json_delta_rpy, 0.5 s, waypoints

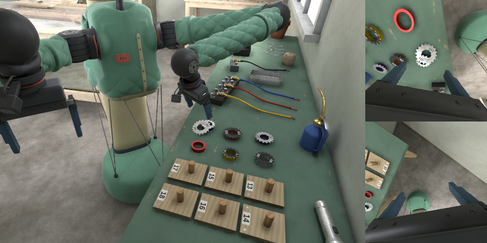R 799 -372 242, 0 0 -100, 0 -100 0, 110. L 647 97 98, -7 34 -94, -98 -20 0, 94. Camera 1276 -301 562, -73 38 -57, 46 89 1

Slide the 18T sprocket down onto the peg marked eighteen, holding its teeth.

{"right": {"position": {"x": 0.1, "y": 0.3, "z": 0.2}, "rotation": {"roll": -0.1, "pitch": -0.1, "yaw": 0.0}}, "left": {"position": {"x": 5.5, "y": -11.8, "z": -24.6}, "rotation": {"roll": 0.3, "pitch": 0.5, "yaw": -2.7}}}
